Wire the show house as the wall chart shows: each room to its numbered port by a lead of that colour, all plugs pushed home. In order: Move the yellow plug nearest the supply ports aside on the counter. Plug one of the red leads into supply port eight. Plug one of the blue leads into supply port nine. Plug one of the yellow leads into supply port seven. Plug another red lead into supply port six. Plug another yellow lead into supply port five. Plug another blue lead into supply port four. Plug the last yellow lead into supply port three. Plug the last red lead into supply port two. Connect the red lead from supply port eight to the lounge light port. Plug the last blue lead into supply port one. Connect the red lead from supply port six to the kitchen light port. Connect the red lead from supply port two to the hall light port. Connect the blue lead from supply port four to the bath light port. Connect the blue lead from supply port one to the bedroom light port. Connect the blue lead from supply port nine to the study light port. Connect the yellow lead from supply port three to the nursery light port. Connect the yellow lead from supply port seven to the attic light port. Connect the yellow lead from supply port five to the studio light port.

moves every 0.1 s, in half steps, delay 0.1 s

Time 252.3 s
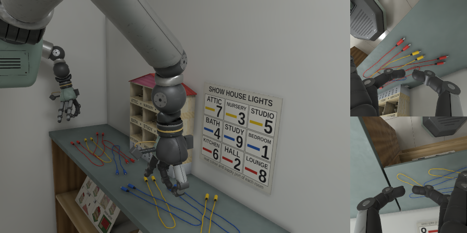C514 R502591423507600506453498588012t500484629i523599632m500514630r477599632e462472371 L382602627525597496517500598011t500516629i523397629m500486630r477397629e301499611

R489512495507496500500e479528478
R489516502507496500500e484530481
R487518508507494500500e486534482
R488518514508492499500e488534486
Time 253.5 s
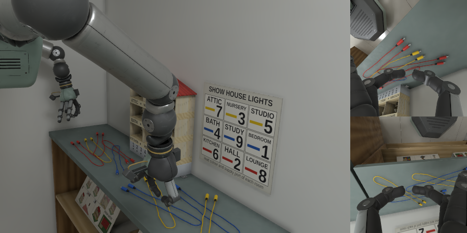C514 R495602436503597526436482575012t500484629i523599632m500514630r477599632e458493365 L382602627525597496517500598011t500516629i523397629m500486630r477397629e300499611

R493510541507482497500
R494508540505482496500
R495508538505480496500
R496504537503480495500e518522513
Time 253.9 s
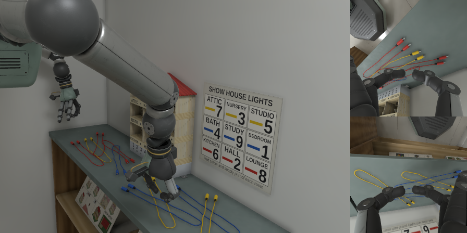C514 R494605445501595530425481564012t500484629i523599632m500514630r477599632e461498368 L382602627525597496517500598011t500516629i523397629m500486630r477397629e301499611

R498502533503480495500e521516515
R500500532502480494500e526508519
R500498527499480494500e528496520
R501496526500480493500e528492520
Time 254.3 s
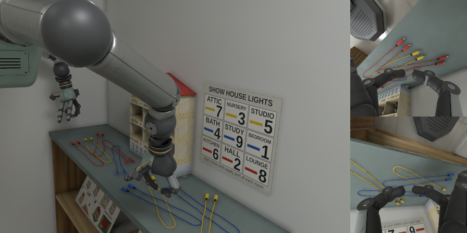C514 R494605453500595532416483551012t500484629i523599632m500514630r477599632e466500371 L382602627525597496517500598011t500516629i523397629m500486630r477397629e301498611

R505498521500482493500e523494519
R504496518499482494500e522496518
R505494513499484494500e520490517
R507494510497484493500e517492514
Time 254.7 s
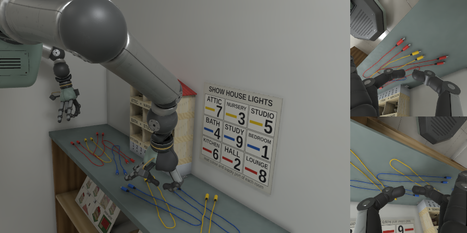C514 R495605458500595531409487538012t500484629i523599632m500514630r477599632e471498375 L382602627525597496517500598011t500516629i523397629m500486630r477397629e301499611

R507494507497486493500e515492513
R508494506497486493500e515488513
R509494504497488493500e515486513
R507494500496488495500e514488512
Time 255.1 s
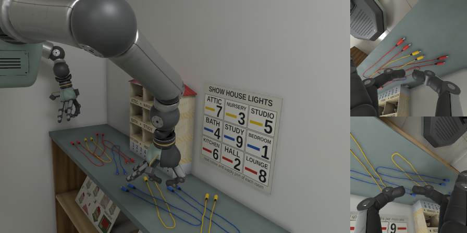C514 R497604459502596529404493528012t500484629i523599632m500514630r477599632e474496378 L382602627525597496517500598011t500516629i523397629m500486630r477397629e301499611

R508494499496490495500
R508494499496492495500e512490511
R507494497498492496500
R507494497498494496500
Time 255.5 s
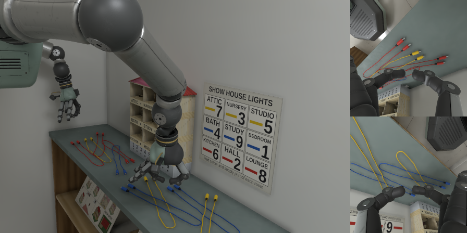C514 R499603459503596527402497521012t500484629i523599632m500514630r477599632e475494380 L382602627525597496517500598011t500516629i523397629m500486630r477397629e300499611

R505496496498496496500e509490509
R504496498498496496500
R504496498
R500498497500498500500
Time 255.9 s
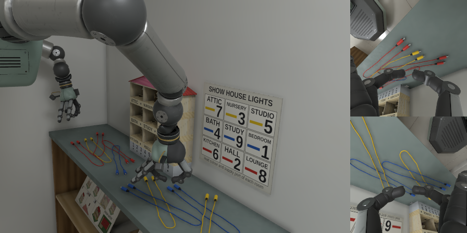C514 R501602459505597526402500518012t500484629i523599632m500514630r477599632e476492381 L382602627525597496517500598011t500516629i523397629m500486630r477397629e301498611

R500498497
hold
hold
R499498502
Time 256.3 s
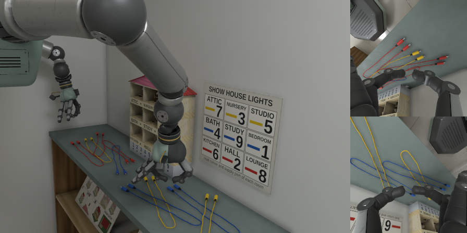C514 R501602459504597526401500517012t500484629i523599632m500514630r477599632e476492380 L382602627525597496517500598011t500516629i523397629m500486630r477397629e301498611

R496498512500498500500
R491500526500494500500e519504518
R487500552500490500500e531512539 Le500504500
R482498578500486500500e545508561
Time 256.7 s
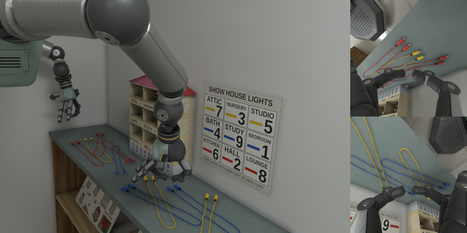C514 R500602463503597526401500514012t500484629i523599632m500514630r477599632e480493385 L382602627525597496517500598011t500516629i523397629m500486630r477397629e301499611

R477498599499482502500e555502588
R475500612499480502500e559504603
R473508618499480502500e555506615
R473518618502480501500e545512623
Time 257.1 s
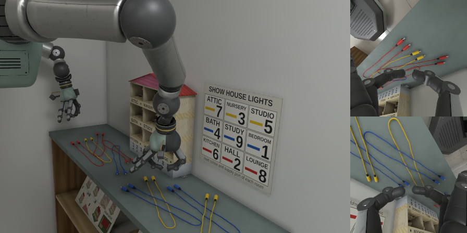C514 R495602486499597525400499500012t500484629i523599632m500514630r477599632e492494407 L383602627525597496517500598011t500516629i523397629m500486630r477397629e301499611

R473538618502478501500e536524633
R473560614499480502500e524540632
R477570601502482501500e509550622
R479570585502484501500
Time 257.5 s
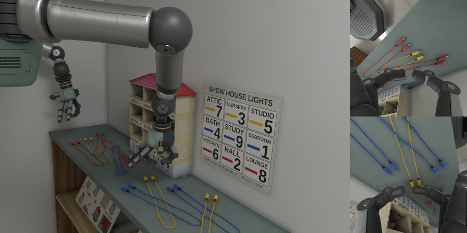C514 R489613512493597524401497485012t500484629i523599632m500514630r477599632e498502435 L382602627525597496517500598011t500516629i523397629m500486630r477397629e301499611

R486550558501488498500
R491530533501494498500
R496512512
R500502500
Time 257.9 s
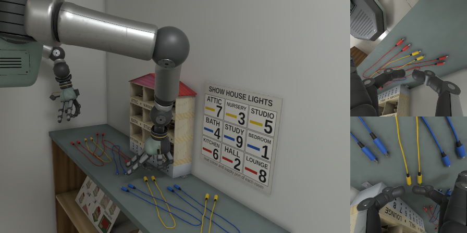C514 R486623524491597524403497477012t500484629i523599632m500514630r477599632e497508446 L382602627525597496517500598011t500516629i523397629m500486630r477397629e300498611

hold
hold
hold
hold
R500498497
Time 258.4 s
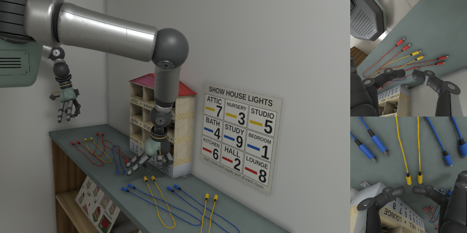C514 R486623524492597524403497478012t500484629i523599632m500514630r477599632e497508446 L382602627525597496517500598011t500516629i523397629m500486630r477397629e300498611

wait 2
R502504494500496500500t500498500m500502500
R501510491500490500500
R502520487502486501500m500501500
R503530485502482501500
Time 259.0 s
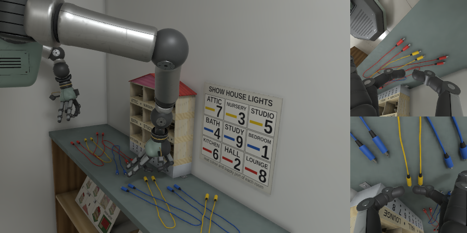C514 R486625523490597524404497473015t500483629i523599632m500515630r477599632e496509446 L382602627525597496517500598011t500516629i523397629m500486630r477397629e300498611

R502536487500486500500
R501536491500492500500
R501530496
R501520496
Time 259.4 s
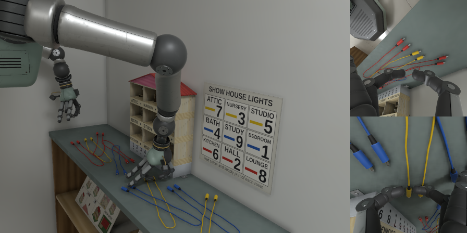C514 R487633521487597523407496464015t500483629i523599632m500515630r477599632e495513448 L382602627525597496517500598011t500516629i523397629m500486630r477397629e300498611

R498510499i500505495
R497504500i500502498
R497502505i500503498
R496502509
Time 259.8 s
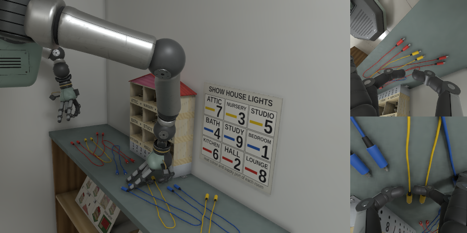C514 R487635522487597523407496464015t500483629i523601631m500515630r477599632e495514449 L382602627525597496517500598011t500516629i523397629m500486630r477397629e301498611

R495506511i500503497
R495510507t500500501i500502497
R496510502i500501499
hold
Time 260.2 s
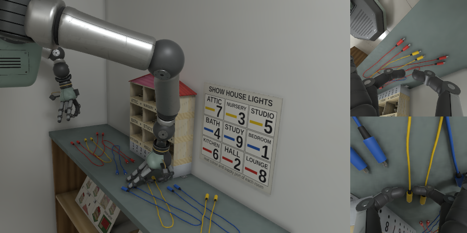C514 R487635524488597523407497464013t500484627i523604627m500515630r477599632e494515451 L382602627525597496517500598011t500516629i523397629m500486630r477397629e301498611

Rt500498503i500499501m500501502
Ri500498502
Rt500497504
R496508499
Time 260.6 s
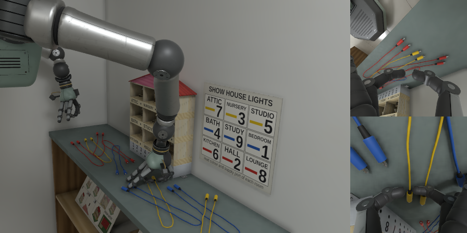C514 R487635524488597523407497464013t500484627i523604627m500515629r477599632e494515451 L382602627525597496517500598011t500516629i523397629m500486630r477397629e301498611

R494506501i500498502
R495502504t500497505i500497502m500502503
R495500504t500496505i500497503
R496500502
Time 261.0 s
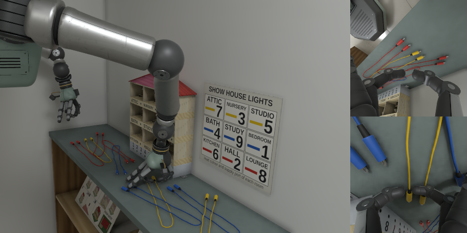C514 R486635524488597523407497464014t500484628i523602629m500515631r477599632e495515451 L382602627525597496517500598011t500516629i523397629m500486630r477397629e301498611

R497504500
R497506500t500499502i500499500m500499500r500503497
Rt500504500i500500499m500494499
hold
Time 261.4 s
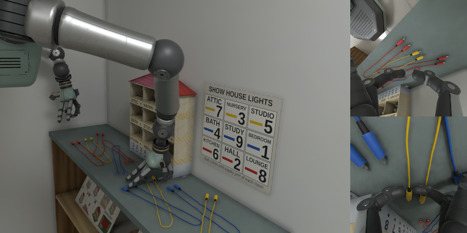C514 R486635525488597523407497464014t500484629i523602630m500515631r477599633e494515451 L382602627525597496517500598011t500516629i523397629m500486630r477397629e301498611

Rt500504500m500494499
Rt500503500m500495500r500504496
Rt500500501m500498500
Rt500500499i500500501m500497499r500504497
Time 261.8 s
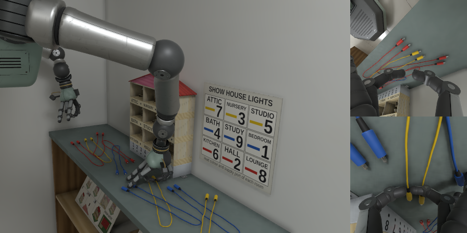C514 R486635525488597523407497464005t500487628i523602628m500509631r477598633e494515451 L382602627525597496517500598011t500516629i523397629m500486630r477397629e301498611

Rt500502499i500497503m500494497r500501500
Ri500494505r500497502
R498500496i500494505r500494505
R498496496i500494505r500495504
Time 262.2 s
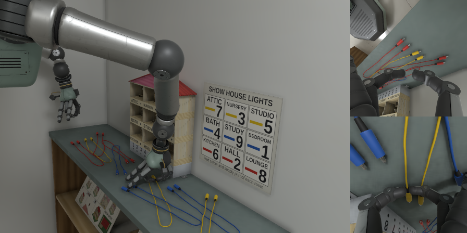C514 R486635525487597523407496464004t500487628i523602630m500508630r477596635e494515451 L382602627525597496517500598011t500516629i523397629m500486630r477397629e301498611

R500488497
R501478498t500503499i500494505r500498501
R500478497t500502499i500494505m500497498r500499501e504482501
R500484497i500493505m500497499r500501499
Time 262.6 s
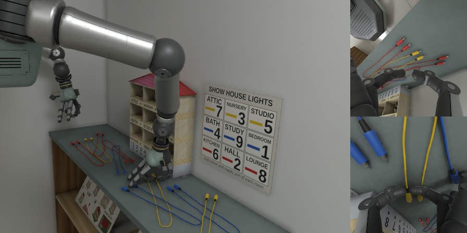C514 R486632525488597523407496464003t500487628i523596634m500508630r477592638e495512450 L382602627525597496517500598011t500516629i523397629m500486630r477397629e300498611

Rr500501499
Ri500497502r500501499
Rm500497498r500499500
hold
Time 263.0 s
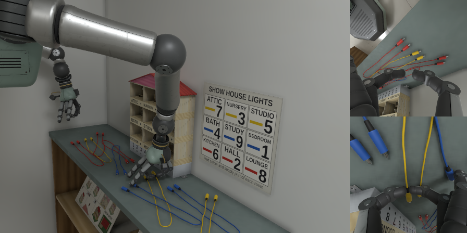C514 R486631525488597523407496464004t500487628i523591638m500508631r477593637e495511450 L382602627525597496517500598011t500516629i523397629m500486630r477397629e300498611

Rr500498501
Ri500498501r500498501
Rm500496498
R498496499
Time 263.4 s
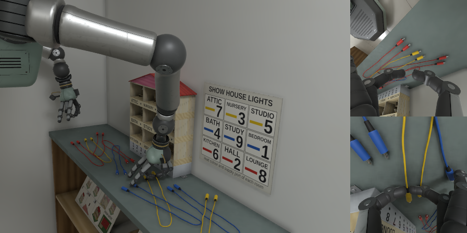C514 R486631525488597523407496464004t500487628i523591638m500508631r477590638e495512450 L382602627525597496517500598011t500516629i523397629m500486630r477397629e300498611

R498490499m500497498
R500478497
R499464492500508500500i500501500r500501500
R498456486500518500500
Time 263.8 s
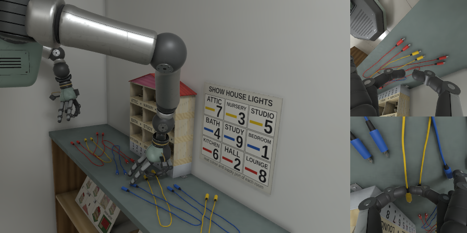C514 R486627525488597523406496465004t500487628i523590639m500508631r477590639e496509448 L382602627525597496517500598011t500516629i523397629m500486630r477397629e300498611

R496462475502534501500
R494474464502548501500i500501499
R494488457500560500500
R492496453500570500500e498508454
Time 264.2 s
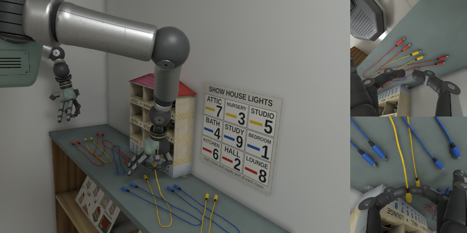C514 R485620519495596526400496495004t500487628i523591638m500508631r477591638e497508437 L382602627525597496517500598011t500516629i523397629m500486630r477397629e300498611

R490500451501572498500i500499500
R492500453501574498500
R492498453500574500500
R491498450500574500500
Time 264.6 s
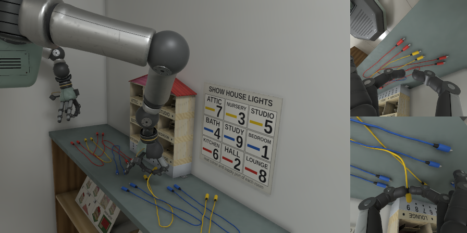C514 R484620509510596525413496548003t500487628i523590638m500508630r477591639e496511428 L382602627525597496517500598011t500516629i523397629m500486630r477397629e300499611

R491500450500574500500i500500501m500497498r500499500e495514487
R493500451500572500500i500499501e497510498
R495500452500574500500r500499501
R495500452500576500500m500497499
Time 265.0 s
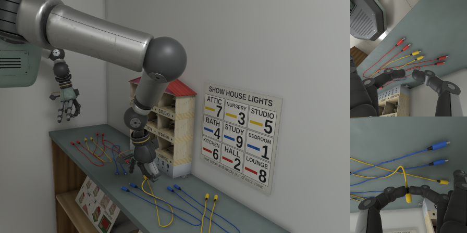C514 R483620498521597516452496588003t500487628i523590639m500508630r477589639e495514425 L382602627525597496517500598011t500516629i523397629m500486630r477397629e301499611

R492500453500574500500
R492500453500572500500e498512516
R495502455500570497500r500501499e501510520
R496510458498566499500e501508520
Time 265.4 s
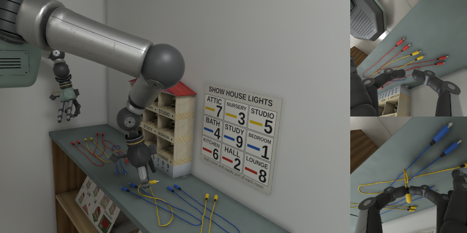C514 R482620487526597502506496600003t500487628i523589639m500508630r477589640e494517427 L382602627525597496517500598011t500516629i523397629m500486630r477397629e300499611

R497526466500554500500e497512518
R499542474500538500500r500499500
R499550484500520500500
R499548492500508500500
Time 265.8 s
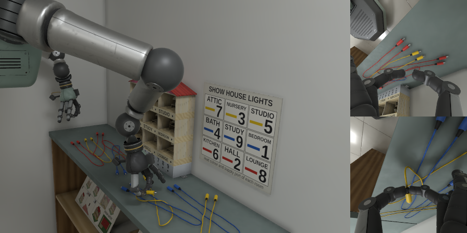C514 R481627481525597493540497591003t500487628i523589639m500508630r477589639e493522429 L382602627525597496517500598011t500516629i523397629m500486630r477397629e300499611

R498534496i500501499r500501500
R498520499
R498514499r500501499
R500512500
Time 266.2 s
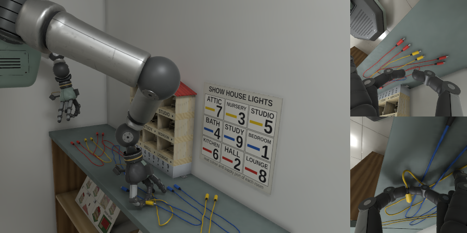C514 R481633480526596494542495590003t500487628i523591638m500508630r477590639e492524428 L382602627526597496517500598011t500516629i523397629m500486630r477397629e301499611

Rt500501500i500503498m500500499r500504497
Rt500499500i500505497m500504500r500509494
Rt500497500i500510493m500506500r500510493
Ri500508494m500506500r500509493
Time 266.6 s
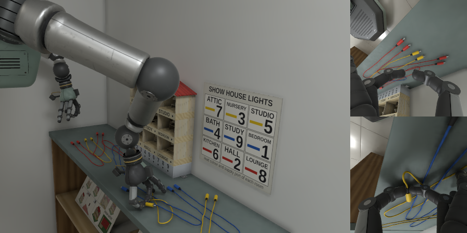C514 R481634481525596494542495591005t500487629i523597634m500510630r477596635e492525428 L382602627525597496517500598011t500516629i523397629m500486630r477397629e301499611

Ri500506495m500504501
R498496496
R500492497i500501499
R501486498i500499501
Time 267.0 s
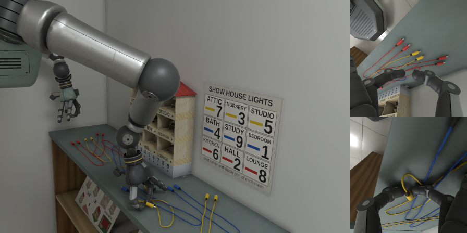C514 R481634481525596492542496591012t500484628i523604628m500514631r477602629e492525430 L382602627525597496517500598011t500516629i523397629m500486630r477397629e300499611

R500474497i500499501
R500464497
R500462497
R498464499e508476506
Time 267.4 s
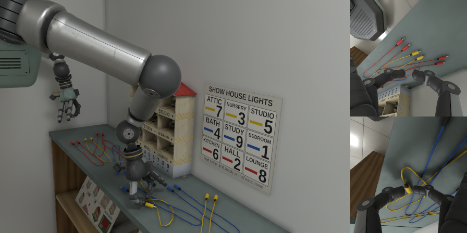C514 R481628481525596492542496591013t500484628i523603629m500514631r477603629e493522428 L382602627525597496517500598011t500516629i523397629m500486630r477397629e300499611

R498474499e509476511
R500484497e506482512
R498494496
hold
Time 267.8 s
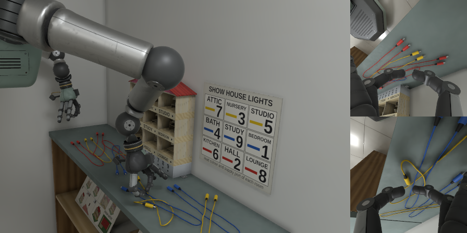C514 R481623481525596492542496591013t500484628i523603629m500514631r477603629e494518430 L382602627525597496517500598011t500516629i523397629m500486630r477397629e300499611

R500500497
hold
hold
hold
